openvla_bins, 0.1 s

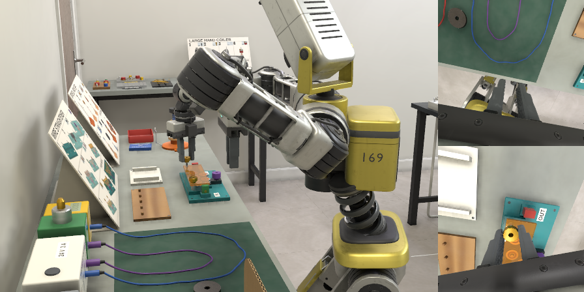R -102 35 1744, 1 96 28, 84 -16 52, 25. L 31 34 1261, 1 96 28, -18 -27 95, 21. Base. Camera 1413, -1 -96 -28

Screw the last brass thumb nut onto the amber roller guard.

128 130 129 128 128 128 1 128 128 128 128 128 128 48 128 128 128
